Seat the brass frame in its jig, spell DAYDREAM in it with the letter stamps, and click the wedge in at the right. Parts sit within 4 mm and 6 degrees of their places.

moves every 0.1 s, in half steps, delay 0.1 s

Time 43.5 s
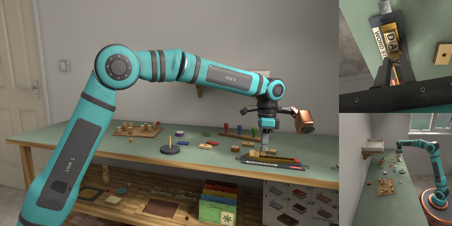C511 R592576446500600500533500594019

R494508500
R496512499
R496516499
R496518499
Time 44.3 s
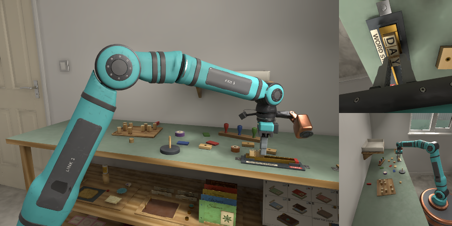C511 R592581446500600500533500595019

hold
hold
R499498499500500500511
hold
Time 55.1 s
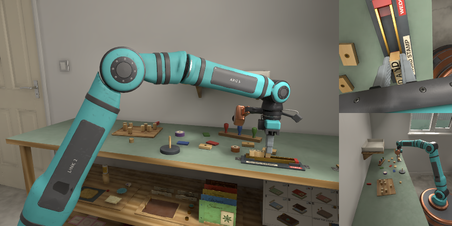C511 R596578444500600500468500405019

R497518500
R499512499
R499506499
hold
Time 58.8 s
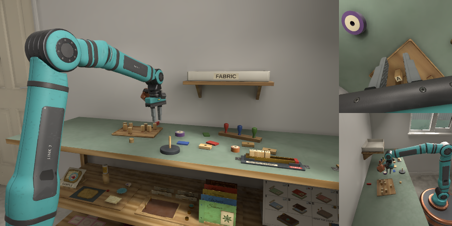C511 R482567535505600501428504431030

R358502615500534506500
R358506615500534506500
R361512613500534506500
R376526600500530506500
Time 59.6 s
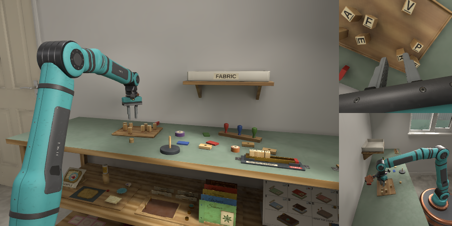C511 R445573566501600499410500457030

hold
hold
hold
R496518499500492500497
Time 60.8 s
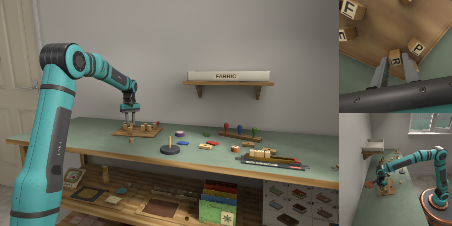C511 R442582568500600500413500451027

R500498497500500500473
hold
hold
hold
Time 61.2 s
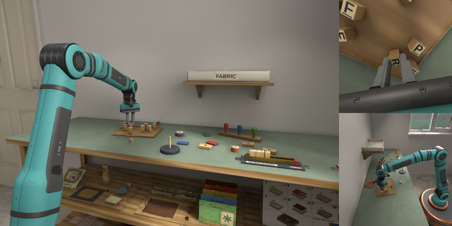C511 R442582568500600500413500451019

R499490499
R501460496
R510426490500504500500
R538410464499518504500
R570416435497532509500
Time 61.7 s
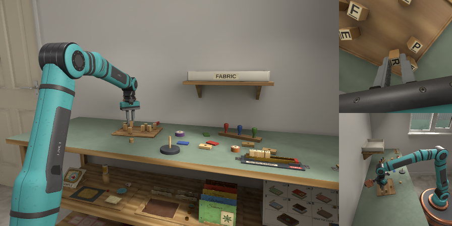C511 R443577567500600500412500452019

R600442407494546511500
R621470389492554514500
R629494380490558513500
R634506379489560511500
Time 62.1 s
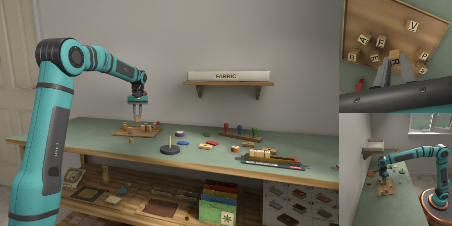C511 R456569554494600498404493473019

R635512378489562509500
R636512379487562507500
R638510380487562504500
R641508380489560503500
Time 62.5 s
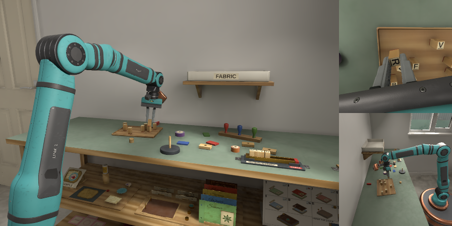C511 R476570537487599496401487504019

R641506380489560500500
R642504382490560499500
R644502383489560497500
R644498386490560496500
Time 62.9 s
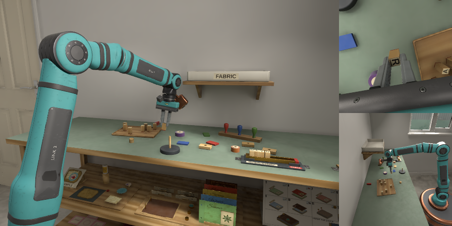C511 R497571519484599495407487535019

R645496387489560494500
R645494387490560493500
R648492387491560492500
R649490389491560492500
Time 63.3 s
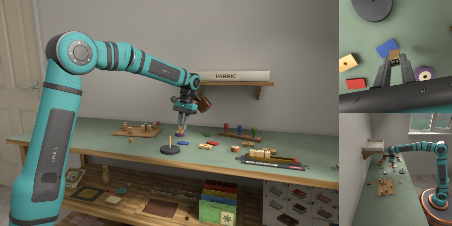C511 R519571503484599495422491562019

R651486390493560490500
R651484390493560490500
R649484392493560490500
R652482392494560489500
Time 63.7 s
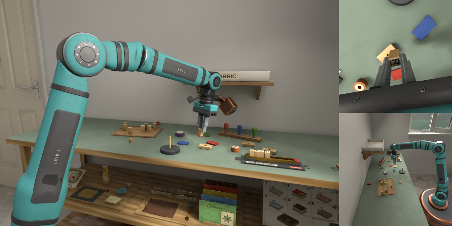C511 R541570487487599497445495583019

R651482393494560489500
R653480393496560487500
R652480394497562489500
R653480393497562489500
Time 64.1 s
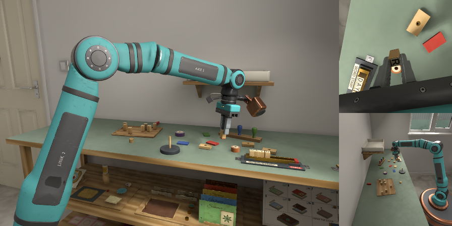C511 R563567471490600498473500596019

R653484393497562489500
R653488393497562489500
R652500394499562487500
R642516399500562489500
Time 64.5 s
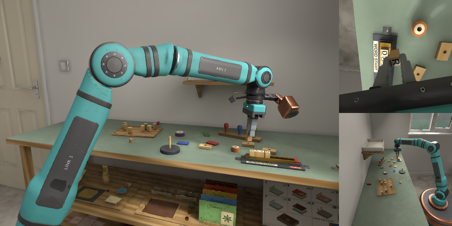C511 R585565455495600499505501600019

R603548422501550490500
R559572449501536493500
R522568474500520494500
R504544490
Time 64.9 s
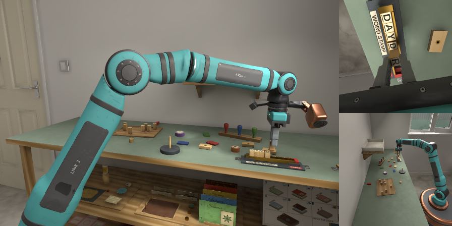C511 R601572444499600500530500595019

hold
hold
hold
hold
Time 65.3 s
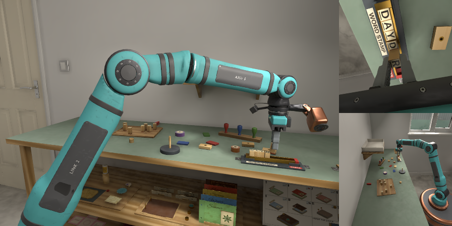C511 R601574443501600501533499594019

R492520500
R489524503
R489528503
R489534503
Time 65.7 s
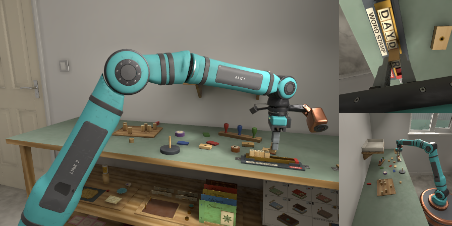C511 R601574443501600501533499594019

R490538501
R490542501
R490544501
R490550501
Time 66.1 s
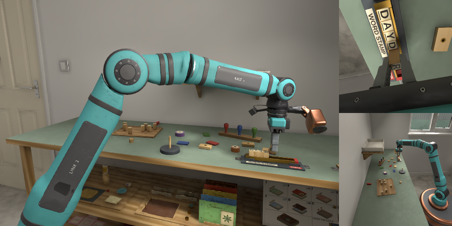C511 R601576443501600501533499594019

hold
hold
hold
hold
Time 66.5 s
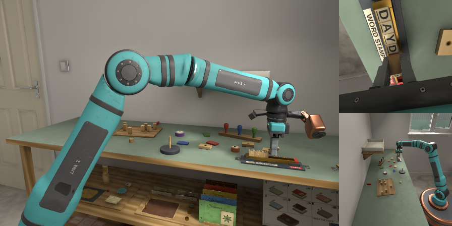C511 R600580443500600500533500594020

hold
R496504501
R500492500
R503480500
R504472499
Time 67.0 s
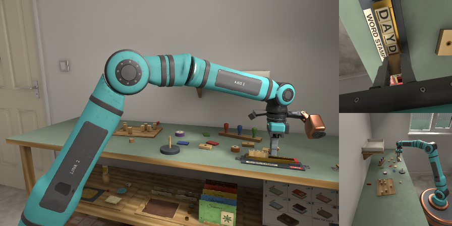C511 R600580443500600500533500594019

R501470499500500500500
hold
hold
hold
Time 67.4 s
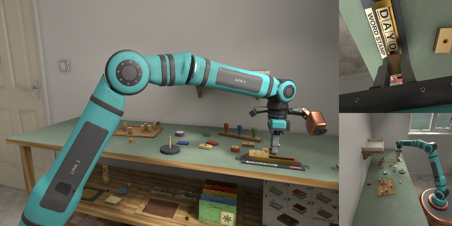C511 R601577443500600500533500595019

hold
R530494510496500484500
R560496522488500466500
R595508540480500444500
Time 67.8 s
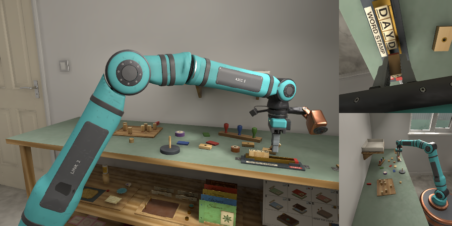C511 R602576443503600499533500594019

R611526556474498429500
R602546556477498432500
R578560549483498444500
R548558531490498462500
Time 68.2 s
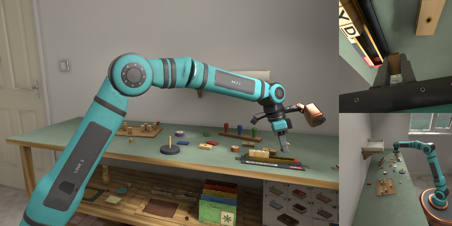C511 R618581450533594487533501594019

R523548517
R509528506
hold
hold
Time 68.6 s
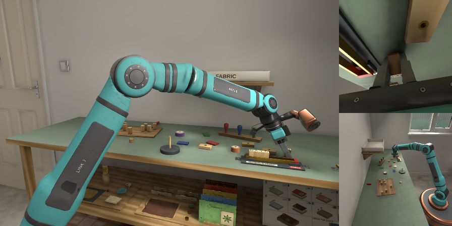C511 R622588453544588484532500595019

hold
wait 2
R499500499500500500511
hold
hold
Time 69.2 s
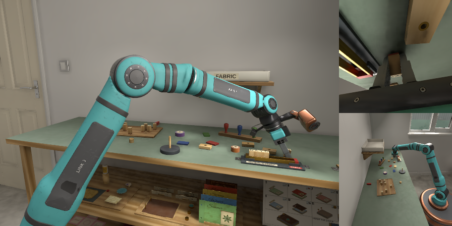C511 R622588453545588484532500595026

hold
R497496500503500506500
R497492500506500517500
R496486501510500530500
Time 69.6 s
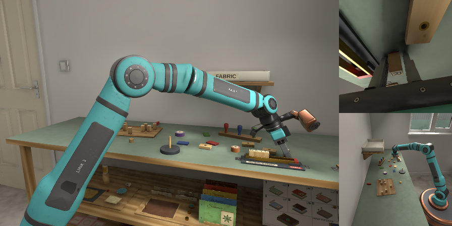C511 R622588453544588485532500595030

R496478501514500542500
R494476500519500552500
R494474500520500556500
R494478500519500552500
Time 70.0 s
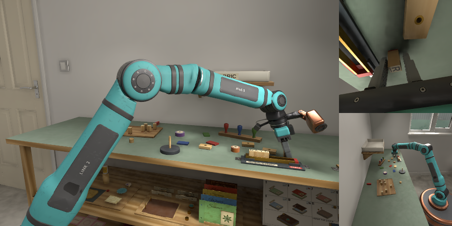C511 R622586453528595490533500595030

R494482500516500544500
R494486500512500531500
hold
R497492500
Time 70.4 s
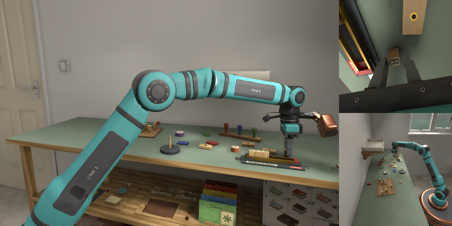C511 R622584454504600499533500595030

R499494499501500504500
R499496499
hold
hold
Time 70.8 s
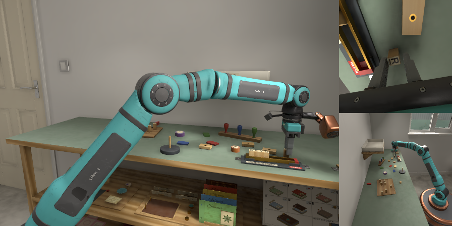C511 R621584454500600500533500595030

R497496497500500500470
hold
hold
hold
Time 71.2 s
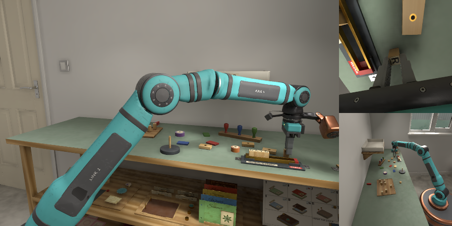C511 R621584454500600500533500595019

R496480499
R494454497
R480434486
R460432469
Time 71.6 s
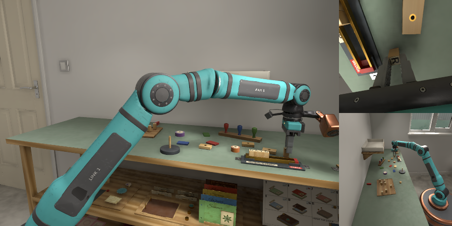C511 R621581454500600500533500595019

R437444449
R420462435
R413484440
R413512454
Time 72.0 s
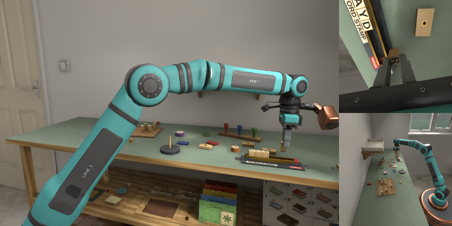C511 R613573447500600500533500595019

R428526474
R452524486
hold
hold
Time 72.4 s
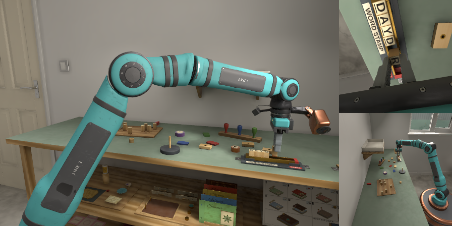C511 R603576443500600500533500595019

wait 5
R496494499
hold
hold
R494500500
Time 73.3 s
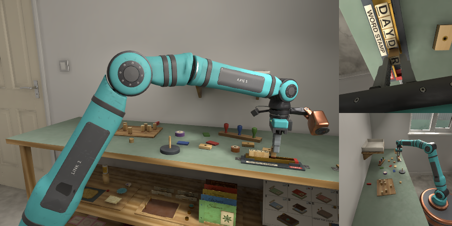C511 R602576442500600500533500595019

R493504501
R492510500
R493512499
R494516500
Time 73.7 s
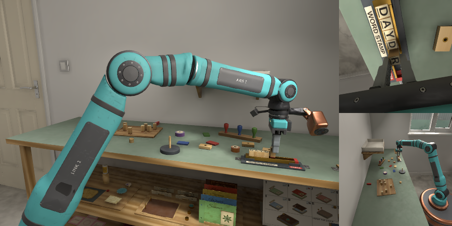C511 R601577443500600500533500595019

R494518500
R494520500
R496518499
R497512500
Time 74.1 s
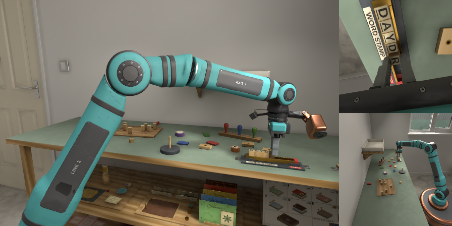C511 R601580443500600500533500595019

R499506499
hold
hold
R499498499500500500511
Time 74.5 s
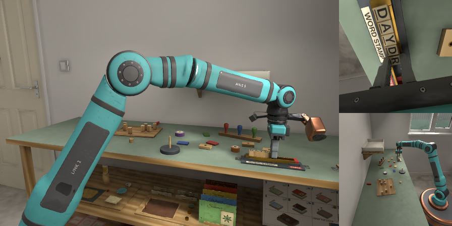C511 R601582443500600500533500595019

hold
hold
hold
R496490499
R492462503500498500500
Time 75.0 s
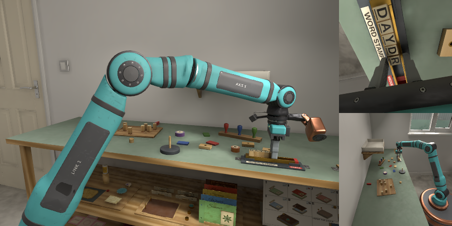C511 R601582443500600500533500595030

R480432511500492500500
R449420537500478500500
R413428563499464501500
R382452588499450501500
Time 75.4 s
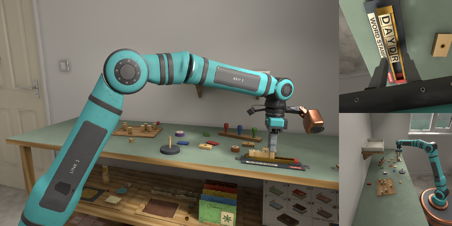C511 R598574445499600500528500596030

R365476600499444501500
R358492607499440501500
R355502607499440501500
R355506607499438504500
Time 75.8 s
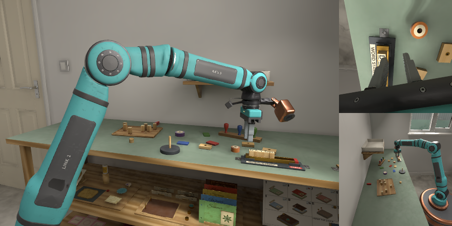C511 R579571460499600498500502600030

R355508607499438504500
R356508608500438506500
R355510610501440504500
R355508610501440504500
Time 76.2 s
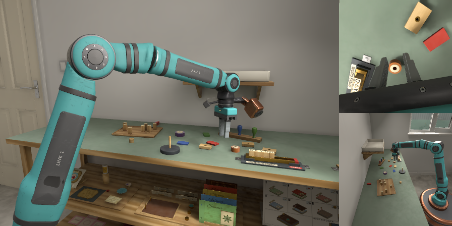C511 R558572477498600497468502595030

R355510610501438504500
R355510610501438504500
R355510610501438504500
R355510610503438506500
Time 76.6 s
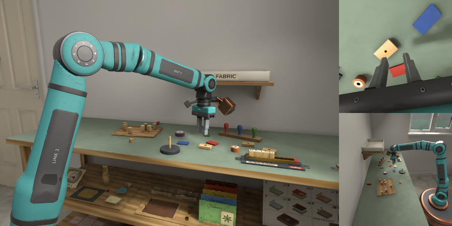C511 R537574493497600496440502580030

R355508610503438506500
R356506611503436506500
R358504615504436504500
R359502617504436504500
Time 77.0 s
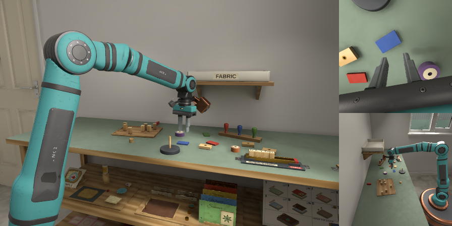C511 R516575510496600496418500557030

R362498620504436504500
R365490622504436504500
R369484627506434503500
R372478629507436501500
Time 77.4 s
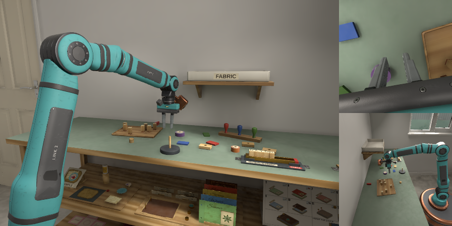C511 R496575527496600496404498527030

R375472632508436500500
R379470634507436499500
R385472634506438497500
R399492619506444497500
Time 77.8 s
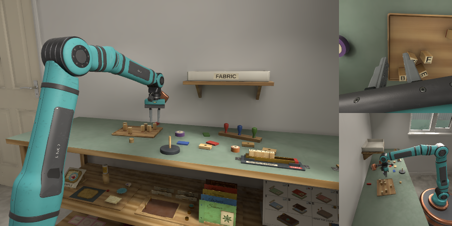C511 R478572547498600498400498494030

R416512600506456497500
R444520565504470499500
hold
R487506516
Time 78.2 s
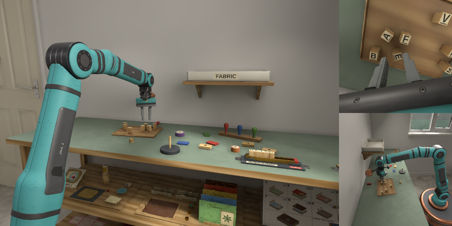C511 R466573561500600499404500471030

hold
hold
hold
hold
hold
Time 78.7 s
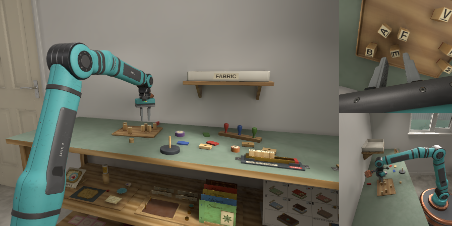C511 R465574563500600500405500470030

hold
R500498497
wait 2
R499518499
R499536499
R499550499
R500548500
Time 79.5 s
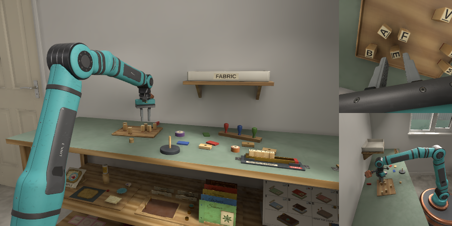C511 R466576562500600500405500470030

R499532499
hold
hold
hold
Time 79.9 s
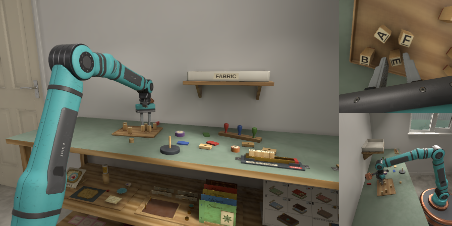C511 R466582563500600500405500470030

hold
R500498497500500500470
hold
hold
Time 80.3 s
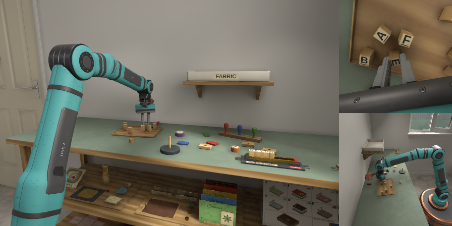C511 R466582562500600500405500470019

hold
R499478499
R500442497501500499500
R511414480508508497500
R529402447518522493500
